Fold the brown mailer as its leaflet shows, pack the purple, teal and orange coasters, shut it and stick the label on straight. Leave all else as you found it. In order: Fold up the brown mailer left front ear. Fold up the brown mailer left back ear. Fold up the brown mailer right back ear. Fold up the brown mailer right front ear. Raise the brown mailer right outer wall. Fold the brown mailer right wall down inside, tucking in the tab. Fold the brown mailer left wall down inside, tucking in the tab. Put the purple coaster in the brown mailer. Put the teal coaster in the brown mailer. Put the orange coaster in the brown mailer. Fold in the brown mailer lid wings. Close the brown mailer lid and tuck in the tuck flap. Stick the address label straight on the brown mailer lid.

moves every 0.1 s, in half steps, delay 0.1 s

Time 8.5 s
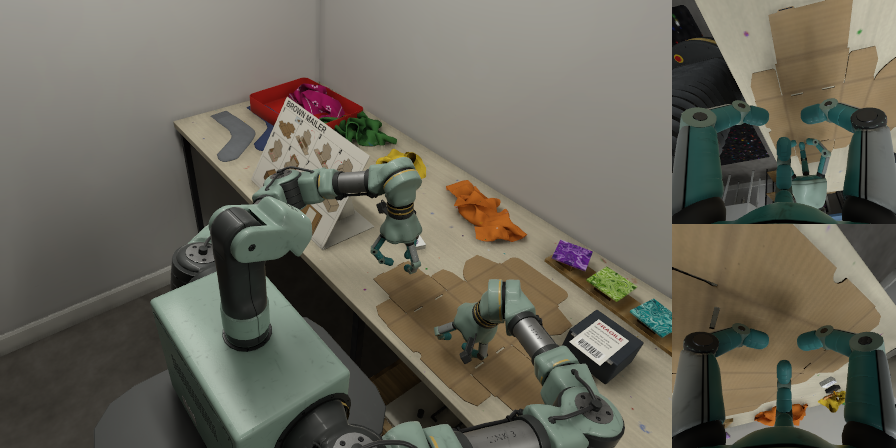C540 R576740434483592534444462574036t500473632i522513632m478513632e592678342 L544715467512599491555501584039t500528632i523486632m477486632e471680489

Rt500499500 L496518498492456506500
L496518498492456506500e510512494
L496518496492456504500
L494516498492456504500
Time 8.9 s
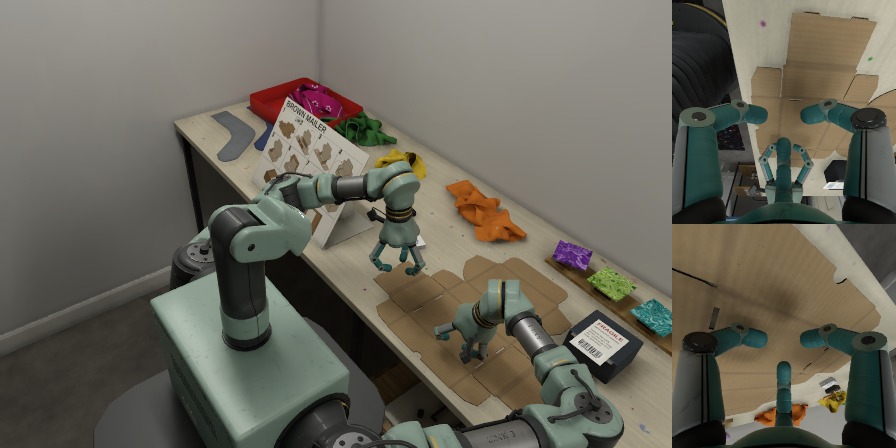C540 R576740434483592534444463574040t500472633i524514633m476514633e592678342 L544718467512599490534506594040t500528632i524486633m476486632e471684488

L494516496492456504500
L494516498492456504500
L496518496492456504500e510516492
L496518496492456504500e506514494
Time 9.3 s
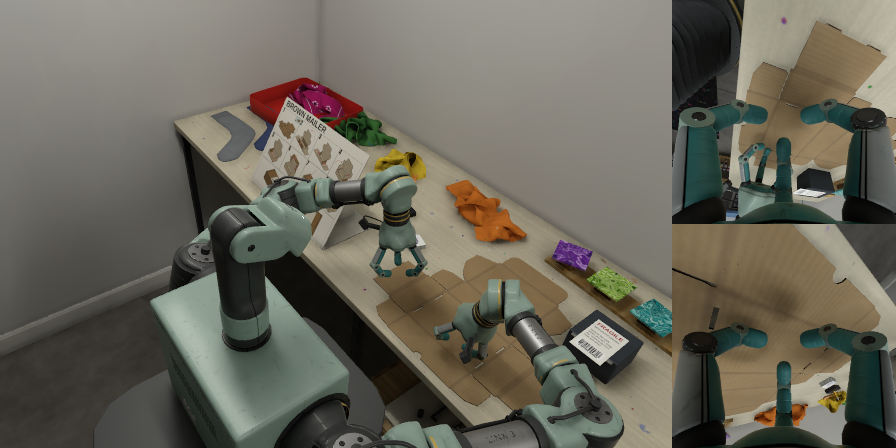C540 R576740434483592534444462574040t500472633i524514633m476514633e592678342 L543722467513598488503512599040t500528632i524486633m476486632e469687488

L496518498492456506500e508516492
L494520498492456506500e510524490
L496518498492456506500e510522490
L494520496492456504500e504518494
